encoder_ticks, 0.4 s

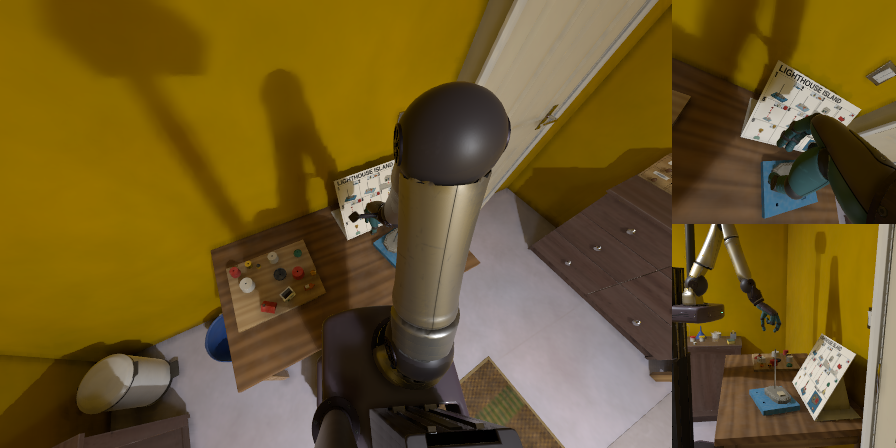R joints -13 25 -18 131 -48 -15 45, 454 6 1093, -4 0 -100, 100 7 -4, 38, tips 15 20 124, 24 72 126, 6 75 125, -10 40 66, -21 39 60. Torso joints 885. Base. Camera 13 150 1759, 56 -3 -83, -5 -100 0
1906,2327,1844,3542,1497,1879,2563,38,15,20,124,24,72,126,6,75,125,-10,40,66,-21,39,60,885,0,0,2048

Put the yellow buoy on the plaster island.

1597,2437,1762,3502,1744,1879,2532,34,15,23,124,24,72,125,6,72,125,-10,40,66,-21,39,60,885,0,0,2048
